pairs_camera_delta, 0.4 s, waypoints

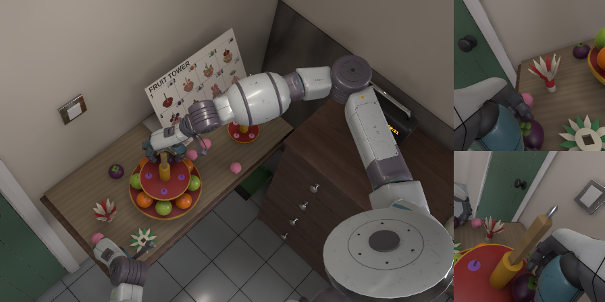R -202 20 1541, -9 49 87, -100 -6 -7, 58, tips 21 19 153, 30 97 154, 5 97 154. L -358 339 1526, 1 32 95, 87 47 -17, 46, tips 21 -24 153, 30 -91 155, 6 -90 154. Base. Camera 1577, 9 -47 -88

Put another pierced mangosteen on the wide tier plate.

R: position x=+55 y=-55 z=-22 rotation rx=-0.4 ry=+2.8 rz=+3.8 grip=-1 thumb thumb_x=+0 thumb_y=+1 thumb_z=+0 index index_x=+0 index_y=+0 index_z=+0 middle middle_x=+0 middle_y=+0 middle_z=+0 | L: position x=+38 y=-67 z=-40 rotation rx=+0.0 ry=+0.0 rz=+0.0 grip=-15 thumb thumb_x=+1 thumb_y=-18 thumb_z=-3 index index_x=-1 index_y=+13 index_z=-2 middle middle_x=+0 middle_y=+5 middle_z=-1 | base forward=+0 left=+0 turn_left=+0.0
